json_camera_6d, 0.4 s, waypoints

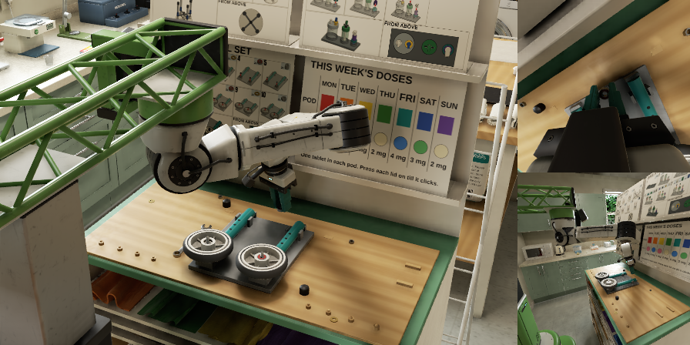R 65 86 1911, 16 78 60, 70 34 -63, 20. Base. Camera 1059, 1 -88 -47
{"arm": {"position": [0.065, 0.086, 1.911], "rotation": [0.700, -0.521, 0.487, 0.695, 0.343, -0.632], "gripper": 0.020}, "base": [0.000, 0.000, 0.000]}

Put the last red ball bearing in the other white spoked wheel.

{"arm": {"position": [-0.042, 0.099, 1.797], "rotation": [0.763, -0.487, 0.425, 0.622, 0.377, -0.686], "gripper": 0.000}, "base": [0.000, 0.000, 0.000]}
